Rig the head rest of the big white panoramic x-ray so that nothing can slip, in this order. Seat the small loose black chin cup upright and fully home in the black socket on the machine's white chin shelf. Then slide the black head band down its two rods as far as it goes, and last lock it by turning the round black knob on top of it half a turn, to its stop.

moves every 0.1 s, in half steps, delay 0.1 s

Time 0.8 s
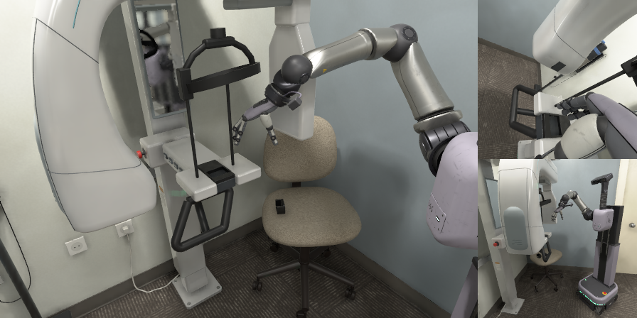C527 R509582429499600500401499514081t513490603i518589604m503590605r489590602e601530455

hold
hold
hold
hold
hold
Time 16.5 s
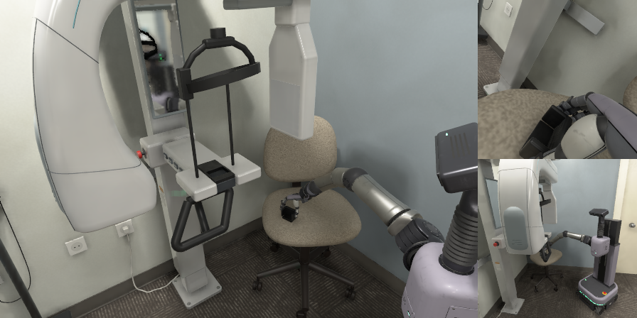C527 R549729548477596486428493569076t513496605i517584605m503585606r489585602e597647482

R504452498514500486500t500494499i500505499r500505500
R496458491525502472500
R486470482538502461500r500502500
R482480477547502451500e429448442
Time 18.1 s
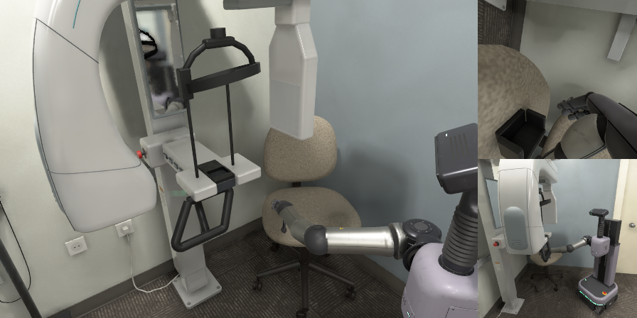C527 R543722541554562557427500568081t512490603i517589604m503589606r489590602e553671432

hold
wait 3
R504498500
hold
hold
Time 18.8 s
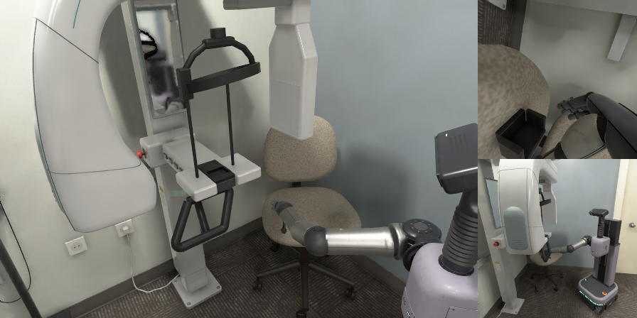C527 R543722541554562557427500568081t512490603i517589604m503589606r489590602e553671432

hold
hold
R503508501
R506520504
R511530511
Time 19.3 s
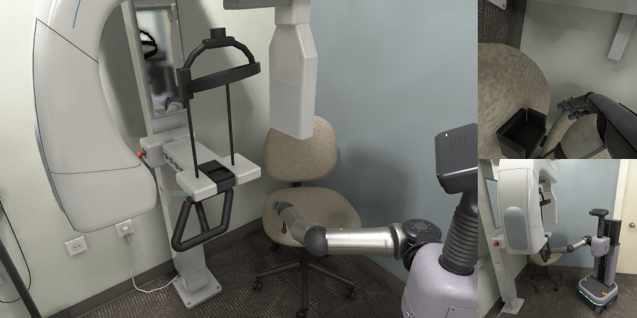C527 R543723542554562557427500569081t512490603i517589604m503589606r489590602e554672433

R518534517
R522534523
R525532524
R522526521
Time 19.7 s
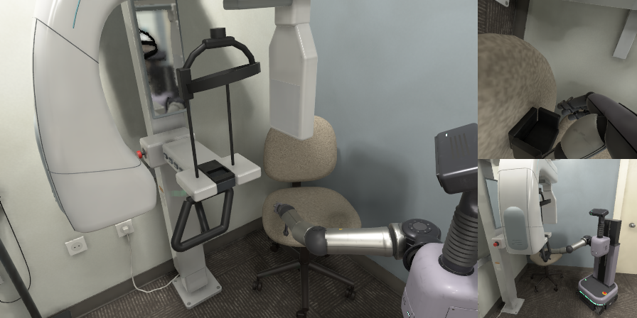C527 R547729545554562557427500569081t512490603i517589604m503589606r489590602e555675437

R518520517
hold
hold
hold
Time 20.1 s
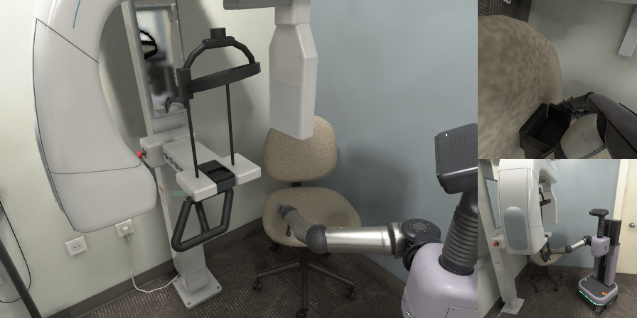C527 R549732547554562557427500569081t512490603i517589604m503589606r489590602e556676440

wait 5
R499498498
hold
hold
hold
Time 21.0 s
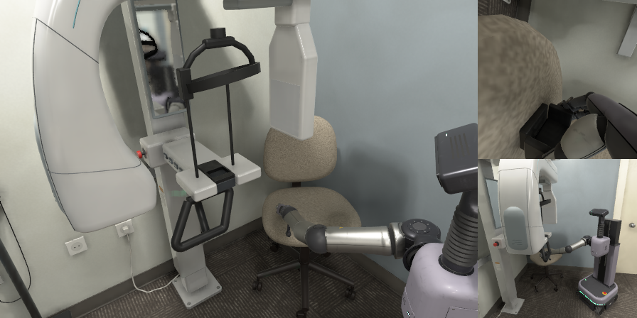C527 R549732547554562557427500569081t512490603i517589604m503589606r489590602e556676440

Rt500508501i500496501m500496500r500495500
Rt500515501i500488501m500488500r500488500
Ri500487501r500488500
Rt500504500i500494500m500490500r500495500
Ri500501500m500501500
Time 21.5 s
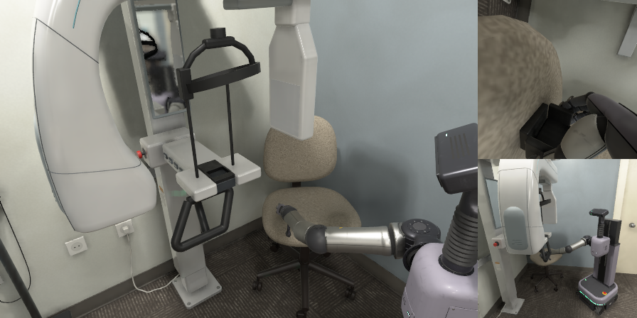C527 R548732547554562557427500569066t513500604i517578605m503578606r489579602e556676439

Rt500515501i500495501m500499500r500498500
Rt501528498i500487500m500495499r501496500
Rt502536495i500480500m501490499r501494500
R501494497
R498484496i499480499m500489499
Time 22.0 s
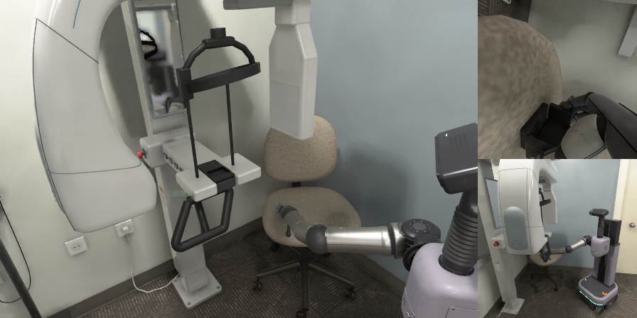C527 R549732547554562557427500569063t513504605i518578605m503579605r490579602e556676439

R496470495t501533494m500490499
R491446489t501532495i499480500
R484428481
R479422476t500528497i500484501m500492500
